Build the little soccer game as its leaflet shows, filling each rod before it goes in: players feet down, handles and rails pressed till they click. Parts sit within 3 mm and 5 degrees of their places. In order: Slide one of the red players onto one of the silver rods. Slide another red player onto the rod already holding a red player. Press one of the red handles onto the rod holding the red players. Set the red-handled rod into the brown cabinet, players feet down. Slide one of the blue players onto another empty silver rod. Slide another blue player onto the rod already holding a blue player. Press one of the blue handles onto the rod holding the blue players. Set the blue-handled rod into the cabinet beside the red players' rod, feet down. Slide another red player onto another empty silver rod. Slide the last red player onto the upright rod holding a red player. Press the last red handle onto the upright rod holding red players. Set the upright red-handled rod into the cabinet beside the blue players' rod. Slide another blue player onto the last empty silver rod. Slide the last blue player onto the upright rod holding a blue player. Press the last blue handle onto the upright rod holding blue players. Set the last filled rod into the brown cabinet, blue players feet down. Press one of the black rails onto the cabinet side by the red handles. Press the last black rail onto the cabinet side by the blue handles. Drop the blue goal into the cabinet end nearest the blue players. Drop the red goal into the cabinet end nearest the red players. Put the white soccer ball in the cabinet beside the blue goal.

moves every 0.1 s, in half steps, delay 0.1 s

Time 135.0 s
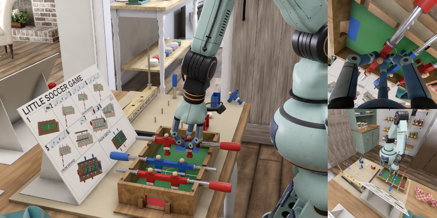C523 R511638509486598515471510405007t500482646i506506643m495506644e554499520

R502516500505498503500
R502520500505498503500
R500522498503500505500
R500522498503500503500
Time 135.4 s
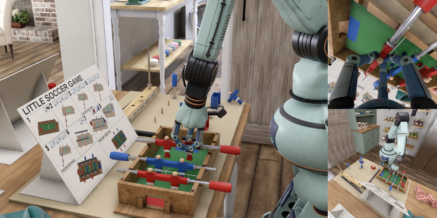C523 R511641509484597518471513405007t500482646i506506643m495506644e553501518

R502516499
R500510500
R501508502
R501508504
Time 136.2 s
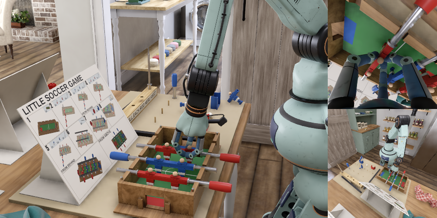C523 R511646509483597519471514405007t500482646i506507643m495506644e549505515

hold
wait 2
R500500502495500503500
R499500504493500504500
hold
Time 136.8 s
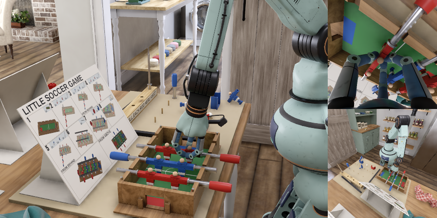C523 R511646509482597518471512405007t500482646i506506643m495506644e549505516

R500500502498500500500
hold
hold
R500502502t500516492i487489491m514489489
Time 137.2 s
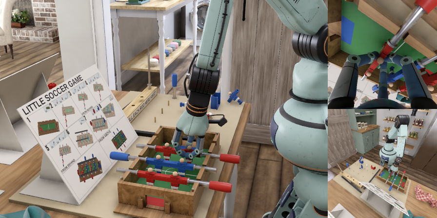C523 R511646510482597515471510405007t500482646i506506643m495506644e549504517

Rt500505498i495496497m505496497
Rt500499500i501500500m499500500
Rt500497500i503501500m498501500
Rt500495500i504502500m496502500
Rt500489500i514506502m483507501
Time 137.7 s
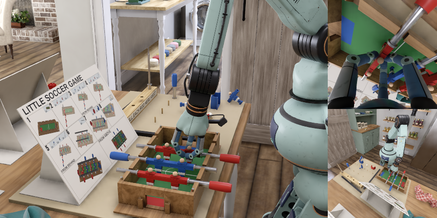C523 R511647510482597515471510405012t500480646i508508643m493508644e549505517

Rt500491500i518507503m479508502
Rt500496500i517506503m484506502
Ri507502501m494502501
Ri501500501
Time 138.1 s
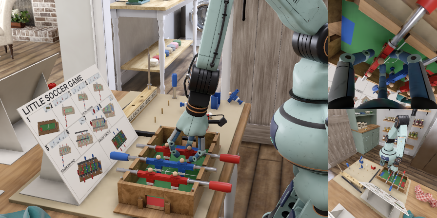C523 R511647510482597515471510405040t500471646i523514646m476515646e549505517

Rm501499501
hold
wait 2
R500490500
R500478500
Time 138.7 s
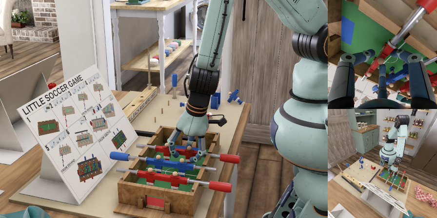C523 R511646510482597515471510405041t500472646i524514647m476514647e550504517

R501462504500500502500
R503448511497504503500t500503500i497498500m503498500
R507444522493510504500t500505498i493496497m507495497
R510448535490514506500t500503500i498499500m502498500
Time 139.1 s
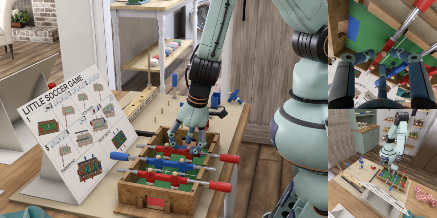C523 R511637511480597514469507405037t500473646i523513647m477514647e557496522

R511456548490518508500t500506498i492495497m509495496
R512464557488522507500t500499501i502501501m498501501
R513474563488524505500i502501501
R512480565490524506500
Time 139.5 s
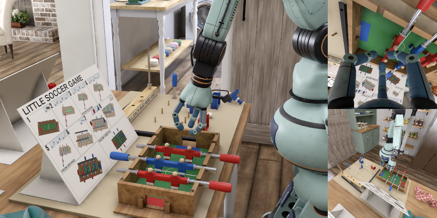C523 R513629521477597509457498410026t500478645i518510645m483510645e564490530

R512486565490526506500t500499501
R512490567491528504500
R512494567493528504500
R513498569493528504500
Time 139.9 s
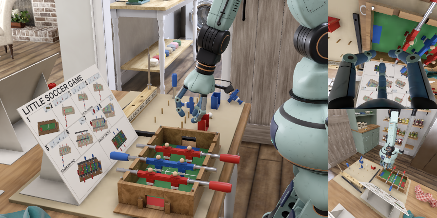C523 R515625535475597506441489420034t500475647i521512646m479512646e569487538

R513500569493530504500
R511500569493530504500
R509502568493530504500
R509504568493530504500
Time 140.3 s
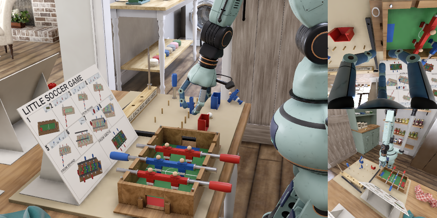C523 R518625550473596506426482436034t500475647i521512646m479512646e571486545

R511506569493530504500
R511506569492530506500
R509506568492530506500
R509508570492530506500
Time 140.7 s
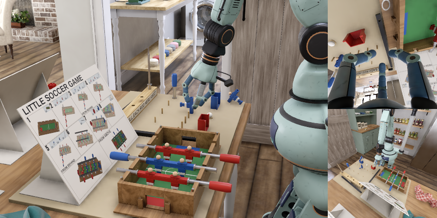C523 R521627565470595505414476455034t500475647i522512646m479512646e571487552

R509510570492530506500
R509510570494528507500
R509510568494528507500
R510510566494528507500
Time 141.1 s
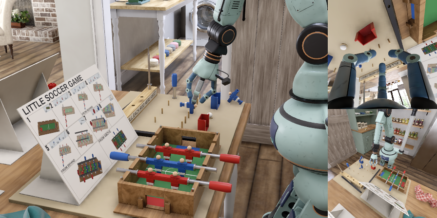C523 R523629581467594506408469477034t500475647i522512646m479512646e570489561

R509512568494526509500
R509512568494526509500
R511514569494526509500
R509514568496524509500
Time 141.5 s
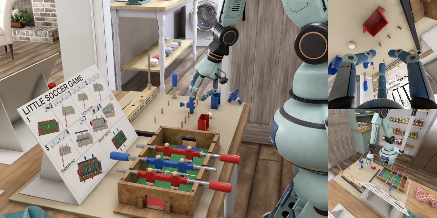C523 R525633598462592509407462500034t500475647i522512646m478512646e569493573

R509516568495524511500
R508514568495524511500
R508514566495522511500
R508512560498518510500
